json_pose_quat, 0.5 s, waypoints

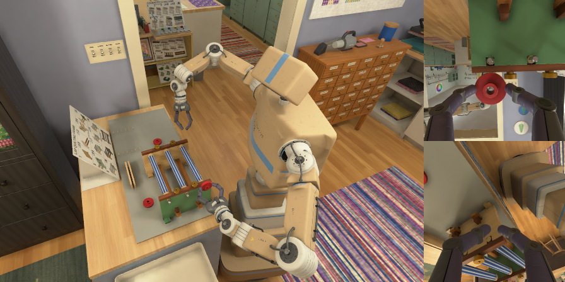R 441 -272 206, -7 36 -93, -94 28 18, 10, tips 0 -14 146, 0 13 146. L 361 149 208, 30 -93 -21, 95 31 -1, 45, tips 0 25 145, 0 -37 146. Base. Camera 437 801 1116, -10 -72 -69, -99 11 3
{"right": {"position": [0.441, -0.272, 0.206], "rotation": [0.079, -0.573, 0.798, 0.171], "gripper": 0.010, "thumb": [0.000, -0.014, 0.146], "index": [0.000, 0.013, 0.146]}, "left": {"position": [0.361, 0.149, 0.208], "rotation": [0.506, 0.455, 0.632, -0.370], "gripper": 0.045, "thumb": [0.000, 0.025, 0.145], "index": [0.000, -0.037, 0.146]}, "base": [0.000, 0.000, 0.000]}

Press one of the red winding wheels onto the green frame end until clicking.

{"right": {"position": [0.479, -0.232, 0.165], "rotation": [0.145, -0.775, 0.577, 0.212], "gripper": 0.011, "index": [0.000, 0.014, 0.147]}, "left": {"position": [0.361, 0.149, 0.209], "gripper": 0.031, "thumb": [0.000, -0.001, 0.134], "index": [0.000, 0.005, 0.132]}}
